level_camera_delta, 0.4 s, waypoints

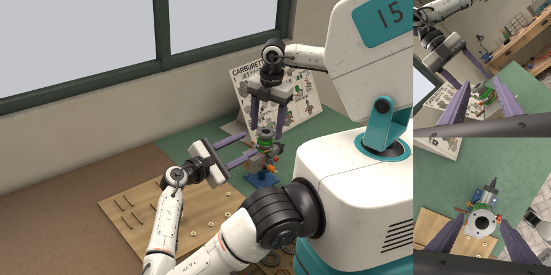R 189 717 1125, 0 100 0, 80 0 -60, 76. L 120 691 1009, 77 0 64, 53 56 -64, 48. Base. Camera 914, 0 55 83, 100 -1 0

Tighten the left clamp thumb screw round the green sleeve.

R503475502 L488463479501501499522 B500500500
